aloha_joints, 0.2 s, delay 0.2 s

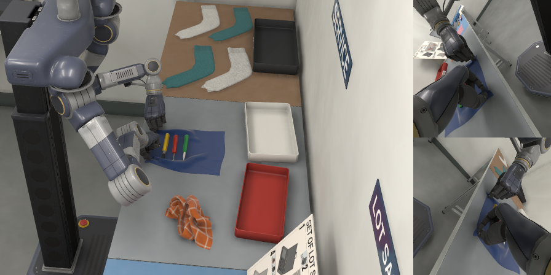R joints 41 56 -133 118 12 -41 22, 249 24 813, 21 4 -98, 6 100 6, 0, tips 14 41 122, 17 52 123, 7 45 63, -11 43 56, -22 42 51. L joints 7 -21 18 118 48 -102 -110, 254 175 814, 21 -5 -98, 2 100 -5, 0, tips 14 -38 122, 17 -53 123, 6 -45 63, -10 -43 56, -22 -42 51. Torso joints 605. Base. Camera 508 -1518 2175, -3 78 -63, 100 7 4
[0.124, -0.370, 0.306, 2.066, 0.840, -1.782, -1.920, 0.00, 0.014, -0.038, 0.122, 0.017, -0.053, 0.123, 0.006, -0.045, 0.063, -0.010, -0.043, 0.056, -0.022, -0.042, 0.051, 0.714, 0.978, -2.327, 2.062, 0.210, -0.707, 0.384, 0.00, 0.014, 0.041, 0.122, 0.017, 0.052, 0.123, 0.007, 0.045, 0.063, -0.011, 0.043, 0.056, -0.022, 0.042, 0.051, 0.605, 0.000, 0.000, 0.000]

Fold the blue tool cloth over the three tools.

[0.123, -0.370, 0.305, 2.058, 0.840, -1.779, -1.922, 0.01, 0.016, -0.043, 0.121, 0.018, -0.049, 0.122, 0.006, -0.045, 0.063, -0.011, -0.043, 0.056, -0.022, -0.042, 0.050, 0.712, 0.985, -2.321, 2.068, 0.219, -0.711, 0.383, 0.08, 0.015, 0.030, 0.124, 0.016, 0.063, 0.125, 0.006, 0.043, 0.070, -0.010, 0.041, 0.063, -0.021, 0.040, 0.059, 0.604, 0.000, 0.000, 0.000]
